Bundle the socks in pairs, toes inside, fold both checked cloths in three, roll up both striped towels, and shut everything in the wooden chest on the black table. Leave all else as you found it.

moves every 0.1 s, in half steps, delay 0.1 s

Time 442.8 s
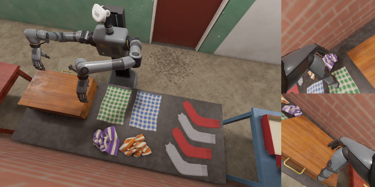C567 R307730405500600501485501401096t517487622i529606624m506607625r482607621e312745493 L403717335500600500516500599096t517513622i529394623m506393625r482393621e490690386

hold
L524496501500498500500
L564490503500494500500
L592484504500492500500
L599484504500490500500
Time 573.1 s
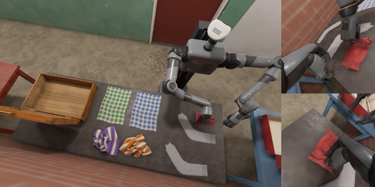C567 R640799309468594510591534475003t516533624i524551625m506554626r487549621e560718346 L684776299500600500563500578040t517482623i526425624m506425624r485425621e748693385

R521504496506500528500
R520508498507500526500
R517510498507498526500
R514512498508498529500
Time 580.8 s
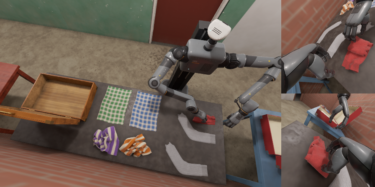C567 R634797311521597489585476452049t517514624i526579625m506579624r484580621e526742371 L684776299500600500563500578040t517482623i526425624m506425624r485425621e748693385

hold
hold
hold
hold
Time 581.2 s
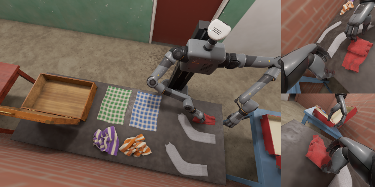C567 R633799311523597487583474451049t517514624i527579625m506579624r484580621e526743373 L684776299500600500563500578040t517482623i526425624m506425624r485425621e748693385

R500506500
R500512500
R500516500
R500518500
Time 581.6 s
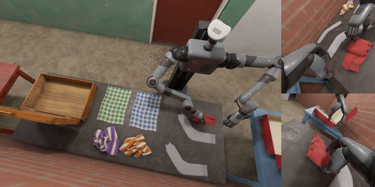C567 R633800311523597487583474451049t517514624i527579625m506579624r484580621e526744373 L684776299500600500563500578040t517482623i526425624m506425624r485425621e748693385

R500518500
R500516500
R500516500
R500516500
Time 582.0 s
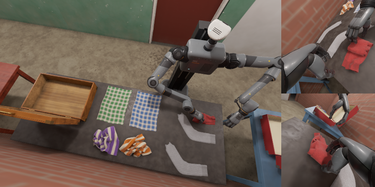C567 R633804311523597487583474451049t517514624i527579625m506579624r484580621e527746373 L684776299500600500563500578040t517482623i526425624m506425624r485425621e748693385

R500516500
R500514500
R500510500
R499508502500502500500
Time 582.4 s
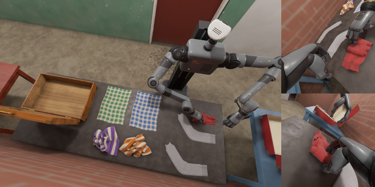C567 R633806311523597487583474451049t517514623i527579625m506579624r484580621e528747374 L684776299500600500563500578040t517482623i526425624m506425624r485425621e748693385

hold
R500508500
hold
Rt501503500i500497500m500498500r500497500
R501508498500500497500t501506500i500495500m500495500r500495500
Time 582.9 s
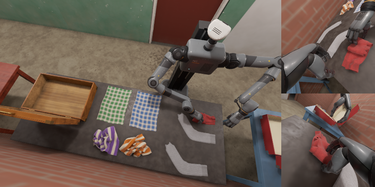C567 R633807311522597487583474451049t516515623i527579625m506579624r484580621e528748374 L684776299500600500563500578040t517482623i526425624m506425624r485425621e748693385

R502508497497500495500
R504508495495500493500i500495500m500496500r500495500
R502508497496500492500t500503500i500495500m500496500r500495500
R505508497495500491500t500503500i500495500m500496500
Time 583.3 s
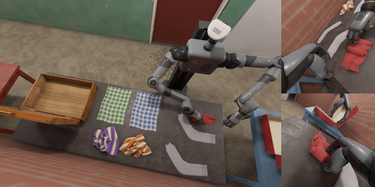C567 R634807311525596485582471451038t517520623i526574625m506574624r485574621e528750375 L684776299500600500563500578040t517482623i526425624m506425624r485425621e748693385

R504508495495500491500i500495500m500496500r500496500
R504508495493502489500t500502501i500495500m500496501r500496500
R504508495493502487500t500502501i500495500m500496501r500496500
R502508497493500487500t500502501i500495500m500495500r500496500
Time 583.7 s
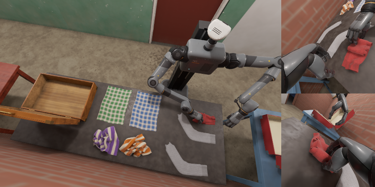C567 R635807310532593481580463452028t517524623i525568625m506569625r485569621e528754379 L684776299500600500563500578040t517482623i526425624m506425624r485425621e748693385

R502508497492500488500t500503500i499495500m500494499r500496500
R505508497t500504500i499494500m500494500r500496500
R507508495i499494500m500495500r500496500
R507506495t500502501i499494500m500495500r500496500
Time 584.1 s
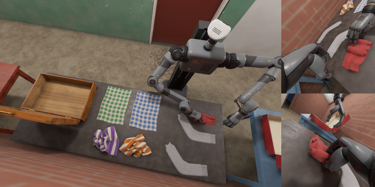C567 R636807310538590477577456454017t517529623i525562625m506563625r486564621e529757381 L684776299500600500563500578040t517482623i526425624m506425624r485425621e748693385

R505506497t500503501i499493500m500494500r500496500
R505504497t500503500i499493499r500496500
Rt500505500i499492499m500494500r500496500
Rt500506500i499492499m500494500r500496500
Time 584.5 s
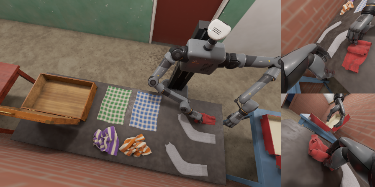C567 R637807309538590477577456454009t517532624i524556625m506557625r486559621e530757381 L684776299500600500563500578040t517482623i526425624m506425624r485425621e748693385

Ri499493499m500493499r500496500
Rt500501499i500496499m500493499r500495500
Rt501511497i499492498m500495498r501494500
Rt503528490i499483493m500491495r501493500
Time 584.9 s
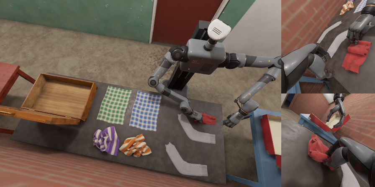C567 R637807309538589477577455454005t517531625i524553626m506553626r487554621e530757381 L684776299500600500563500578040t517482623i526425624m506425624r485425621e748693385

Rt505542480i498476488m500487492
Rt507546476i498473486m500485492
hold
Rt507544476
Rt507544476
